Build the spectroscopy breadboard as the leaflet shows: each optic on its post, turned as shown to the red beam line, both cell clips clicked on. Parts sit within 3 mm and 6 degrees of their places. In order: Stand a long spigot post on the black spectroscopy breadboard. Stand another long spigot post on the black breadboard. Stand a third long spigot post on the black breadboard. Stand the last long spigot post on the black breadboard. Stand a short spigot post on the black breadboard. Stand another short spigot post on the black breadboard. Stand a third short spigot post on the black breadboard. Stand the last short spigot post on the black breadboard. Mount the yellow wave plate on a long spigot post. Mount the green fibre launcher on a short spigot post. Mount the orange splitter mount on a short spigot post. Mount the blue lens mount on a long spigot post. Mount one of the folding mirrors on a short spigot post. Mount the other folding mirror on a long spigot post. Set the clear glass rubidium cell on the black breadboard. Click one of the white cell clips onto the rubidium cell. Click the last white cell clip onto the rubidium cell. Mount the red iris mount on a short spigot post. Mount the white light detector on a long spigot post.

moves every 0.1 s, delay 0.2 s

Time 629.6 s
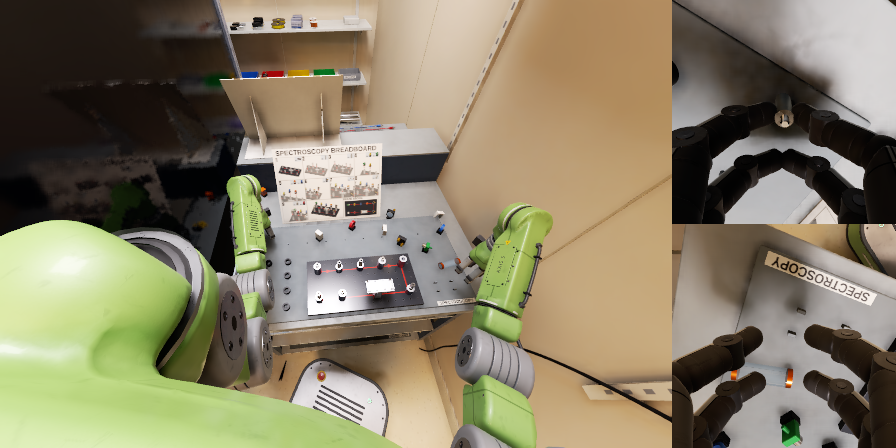C553 R607663327500600500411500454028t518478647i518522647m482522646r482478646e572620261 L434680372500600500442500582007t518511646i518488646m482493644r482505644e451629298

L533454493
L549455490
L560463487
L566478486
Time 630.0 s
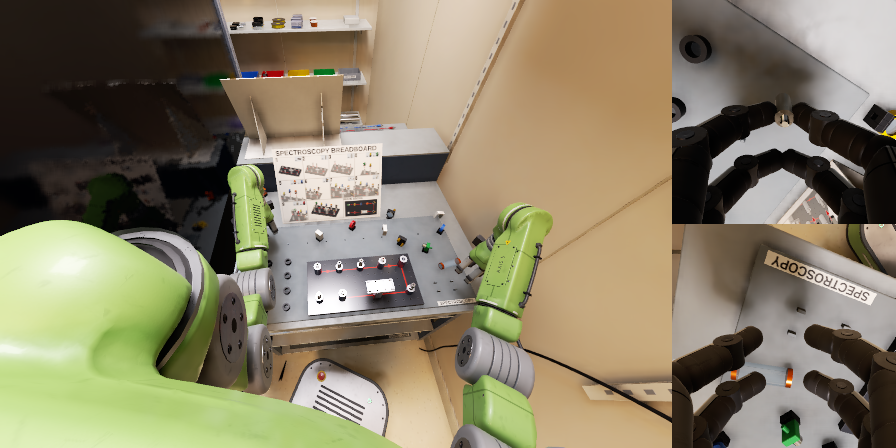C553 R607663327500600500411500454028t518478647i518522647m482522646r482478646e572620261 L443665371500600501442499582007t518511646i518488646m482493644r482505644e456624296

L568490486500500500500
L568497486
L567499485
L567500485
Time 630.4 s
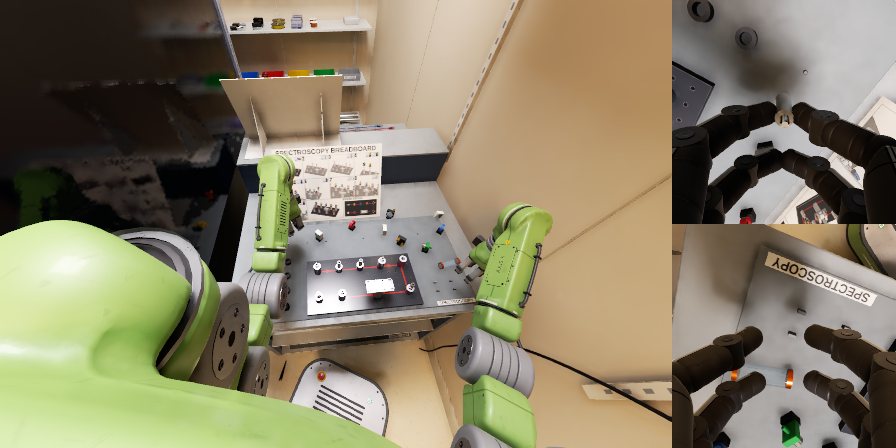C553 R607663327500600500411500454028t518478647i518522647m482522646r482478646e571620261 L470657365499600502442498582007t518511646i518488646m482493644r482505644e464622292

L567500485
L568500486
L568500485
L568499485
